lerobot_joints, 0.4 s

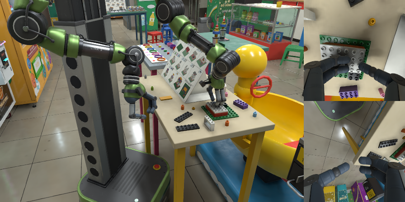R joints -43 -32 105 -26 -88 -16, 257 -153 84, 40 15 -90, 28 92 28, 19, tips 0 -19 130, 12 17 131, -12 17 131. L joints -18 18 47 -21 -99 -30, 459 141 34, 1 0 -100, -62 78 0, 17, tips 0 17 127, 12 -17 129, -12 -17 130. Torso joints 778. Base. Camera 605 -820 542, -39 80 -46, 90 43 -3
{"right_j1.pos": -42.7, "right_j2.pos": -32.0, "right_j3.pos": 104.7, "right_j4.pos": -26.0, "right_j5.pos": -87.9, "right_j6.pos": -16.3, "right_grip.pos": 15, "right_thumb_x.pos": 0.0, "right_thumb_y.pos": -18.9, "right_thumb_z.pos": 129.5, "right_index_x.pos": 11.5, "right_index_y.pos": 17.4, "right_index_z.pos": 130.7, "right_middle_x.pos": -11.5, "right_middle_y.pos": 17.4, "right_middle_z.pos": 130.7, "left_j1.pos": -17.6, "left_j2.pos": 17.8, "left_j3.pos": 47.1, "left_j4.pos": -21.3, "left_j5.pos": -98.9, "left_j6.pos": -30.5, "left_grip.pos": 14, "left_thumb_x.pos": 0.0, "left_thumb_y.pos": 17.2, "left_thumb_z.pos": 126.6, "left_index_x.pos": 11.5, "left_index_y.pos": -16.7, "left_index_z.pos": 129.3, "left_middle_x.pos": -11.5, "left_middle_y.pos": -17.3, "left_middle_z.pos": 129.7, "t1.pos": 778.4, "forward.pos": 0.0, "left.pos": 0.0, "turn_left.pos": 0.0}

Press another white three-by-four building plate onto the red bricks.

{"right_j1.pos": -42.2, "right_j2.pos": -31.9, "right_j3.pos": 105.1, "right_j4.pos": -26.0, "right_j5.pos": -88.1, "right_j6.pos": -16.9, "right_grip.pos": 15, "right_thumb_x.pos": 0.0, "right_thumb_y.pos": -18.5, "right_thumb_z.pos": 129.4, "right_index_x.pos": 11.5, "right_index_y.pos": 17.3, "right_index_z.pos": 130.8, "right_middle_x.pos": -11.5, "right_middle_y.pos": 17.2, "right_middle_z.pos": 130.8, "left_j1.pos": -17.7, "left_j2.pos": 19.7, "left_j3.pos": 41.2, "left_j4.pos": -20.8, "left_j5.pos": -95.4, "left_j6.pos": -29.3, "left_grip.pos": 16, "left_thumb_x.pos": 0.0, "left_thumb_y.pos": 18.3, "left_thumb_z.pos": 133.9, "left_index_x.pos": 11.5, "left_index_y.pos": -19.7, "left_index_z.pos": 134.1, "left_middle_x.pos": -11.5, "left_middle_y.pos": -17.3, "left_middle_z.pos": 133.7, "t1.pos": 776.6, "forward.pos": 0.2, "left.pos": 0.0, "turn_left.pos": 0.0}
